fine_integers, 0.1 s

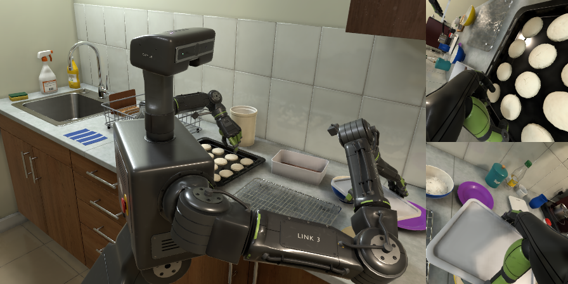R 557 -123 1073, 1 -1 -100, 100 -5 1, 96, tips 17 -26 115, 21 120 115, 4 120 117, -11 120 114, -28 112 97. L 444 526 946, 26 3 -97, -13 99 0, 38, tips 15 -10 114, 15 -83 115, 6 -43 75, -10 -40 66, -21 -39 60. Base. Camera -145 -723 1575, 35 85 -40, 93 -36 3
55706,-12323,107344,22744,21536,-20,9600,1656,-2599,11486,2133,11971,11525,440,11974,11748,-1150,11962,11429,-2782,11202,9676,44425,52566,94551,-1903,28704,199,3761,1516,-1035,11405,1526,-8273,11501,613,-4320,7459,-973,-4023,6607,-2138,-3902,5982,0,0,0

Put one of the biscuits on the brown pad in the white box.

55724,-12310,107344,22747,21542,-22,9600,1317,-2300,11599,2093,11054,11931,453,11372,11922,-1096,11437,11646,-2767,11213,9709,44351,52697,92580,-758,28831,185,3757,1493,-1047,11468,1527,-8289,11504,614,-4321,7471,-974,-4011,6648,-2113,-3906,5991,-11,1,0
